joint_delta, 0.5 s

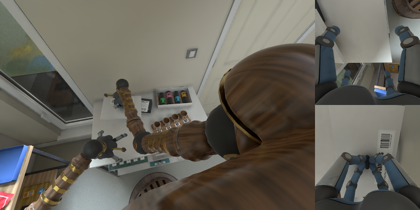R joints -39 31 56 77 -12 -84 60, 767 -152 145, 22 16 -96, 28 -95 -10, 13, tips 0 -17 177, 15 3 177, 2 16 177, -15 -4 176. L joints 64 41 -122 125 20 -84 74, 476 50 202, 30 -15 -94, -95 -7 -30, 195, tips 0 110 179, 110 0 179, 0 -110 179, -110 0 179. Torso joints 618. Base. Camera 95 -40 1050, 46 -33 -83, -58 -81 0

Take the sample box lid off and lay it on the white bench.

R513530479323478646554487t502514491i484486490m488482489r513515492 B500500500
